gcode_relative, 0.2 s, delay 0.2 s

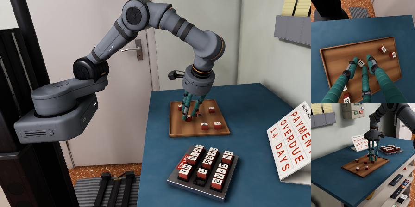R 530 66 41, -21 38 -90, -44 79 43, 34. Base. Camera 457 -711 424, -6 92 -39, 100 2 -9

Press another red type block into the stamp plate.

G91 G1 X0.0 Y1.0 Z-1.5 A0.0 B0.0 C0.0 S0.0
